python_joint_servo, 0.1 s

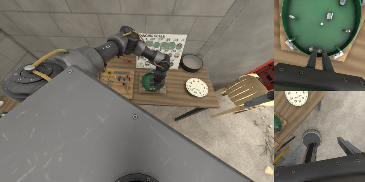R joints -32 146 36 127 -52 28 170, 422 -301 408, 0 0 -100, 0 -100 0, 110. L joints 76 13 -111 83 -64 -11 12, 498 122 40, 0 0 -100, 52 -85 0, 18. Torso joints 897. Base. Head 34 63. Camera 103 35 725, 37 26 -89, 56 -83 0
right.servo_j([-0.558, 2.540, 0.633, 2.224, -0.916, 0.488, 2.968])
right.gripper.move(0.110)
left.servo_j([1.319, 0.231, -1.945, 1.456, -1.116, -0.201, 0.204])
left.gripper.move(0.018)
torso.move(0.897)
base.move(0.000, 0.000, 0.000)
head.move(0.599, 1.101)

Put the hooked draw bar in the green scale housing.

right.servo_j([-0.555, 2.540, 0.634, 2.224, -0.917, 0.491, 2.968])
left.servo_j([1.383, 0.257, -1.939, 1.547, -1.151, -0.178, 0.300])
head.move(0.598, 1.100)
